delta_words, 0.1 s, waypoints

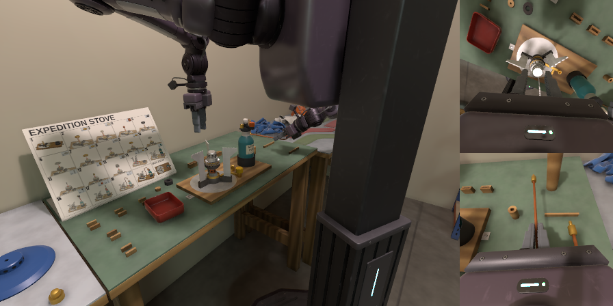R 216 356 1094, -66 57 48, 59 0 81, 5. L -111 211 795, 0 100 0, 35 0 94, 33. Base. Camera 434, -1 36 93, 100 4 0

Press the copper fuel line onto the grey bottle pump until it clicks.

R left 1 tipaway 0 close 5 L left 1 cw 1 B500501585
